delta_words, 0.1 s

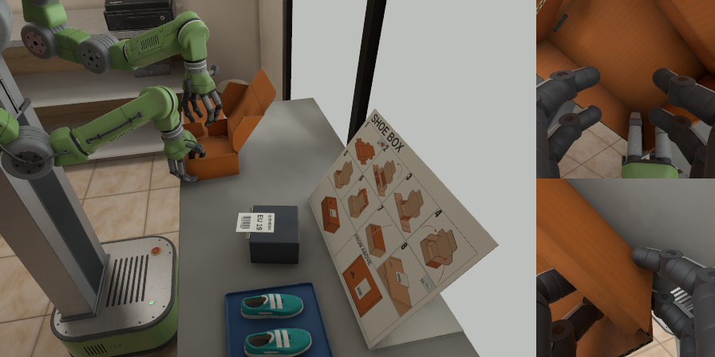R -240 637 815, 16 98 12, -50 19 -85, 11, tips 18 -15 144, 18 13 143, -18 13 145, -18 -7 142. L -209 520 937, -1 100 -3, 84 -1 -54, 40, tips 18 28 147, 18 -28 147, -18 -29 147, -18 29 147. Base. Camera 658, -1 63 78, 100 2 0

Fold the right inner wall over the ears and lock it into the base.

R left 1 down 3 tipaway 0 close 11t501519490i499473485m499473485r498528482 L right 11 down 1 near 24 tipnear 1 cw 9 tipright 1 close 1t500500500i500500500m500501500r500499500 B500500500
